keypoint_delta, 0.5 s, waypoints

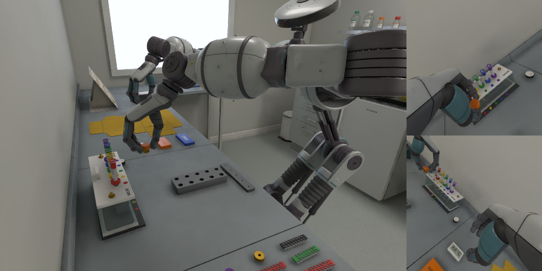R -272 299 1092, 0 100 0, -72 0 -70, 42, tips 21 27 153, 33 89 155, 9 89 155. L -176 328 677, 0 100 1, 95 0 31, 21, tips 22 -37 153, 33 -79 154, 9 -77 155. Base. Camera 544, 0 40 92, 100 -1 0

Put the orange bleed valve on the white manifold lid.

R500500501496499496503499502t500500500i500500500m500500500 L465478440478501501517500494t501482495i499509497m499509496 B500500500
